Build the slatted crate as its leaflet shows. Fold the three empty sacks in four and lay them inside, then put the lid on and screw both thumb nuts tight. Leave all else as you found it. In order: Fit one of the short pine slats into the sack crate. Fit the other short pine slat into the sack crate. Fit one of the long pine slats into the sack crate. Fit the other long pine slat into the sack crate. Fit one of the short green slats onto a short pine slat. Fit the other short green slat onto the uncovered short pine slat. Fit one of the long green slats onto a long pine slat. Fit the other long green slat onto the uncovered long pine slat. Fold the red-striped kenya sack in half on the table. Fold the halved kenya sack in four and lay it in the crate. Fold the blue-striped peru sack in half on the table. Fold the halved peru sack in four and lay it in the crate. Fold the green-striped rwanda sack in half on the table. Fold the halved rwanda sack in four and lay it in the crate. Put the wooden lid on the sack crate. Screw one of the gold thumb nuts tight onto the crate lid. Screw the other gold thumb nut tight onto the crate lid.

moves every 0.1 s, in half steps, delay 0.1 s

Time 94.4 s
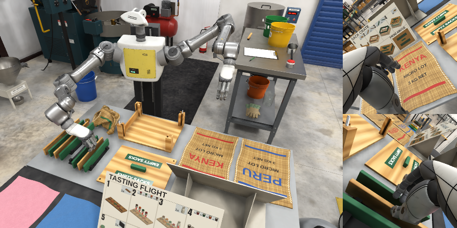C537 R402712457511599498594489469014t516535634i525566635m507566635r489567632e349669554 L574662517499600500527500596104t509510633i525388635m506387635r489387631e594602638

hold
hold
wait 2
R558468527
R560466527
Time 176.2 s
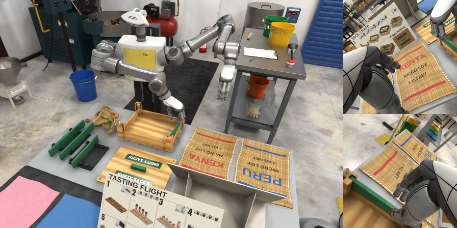C537 R510691494494600504596507472022t515531634i525569635m507569636r489570631e411623544 L575662517499600500527500596104t509510633i525388635m506387635r489387631e595603638

R403492485e437542487
R401494487498498499500e439546488
R401496487498498499500
R403496488497498500500
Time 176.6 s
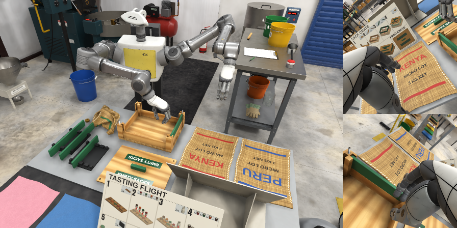C537 R490688488497600503596504471022t515531634i525569635m507569635r489570631e392622543 L574662517499600500527500596104t509510633i525388635m506387635r489387631e595602638

R405496489497498500500
R407494489e460550497
R406496491500498500500e464550497
R408496492498498499500e468552496
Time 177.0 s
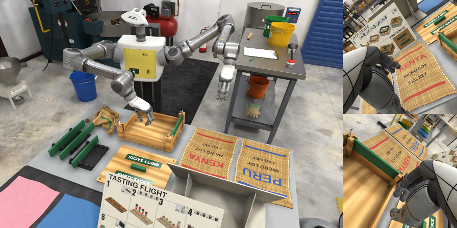C537 R468687482499600501596502470022t515531634i525569635m507569635r489570631e374623545 L574662517499600500527500596104t509510633i525388635m506387635r489387631e594602638

R411502494e476552494
R412506495
R415514495500494503500
R418520498
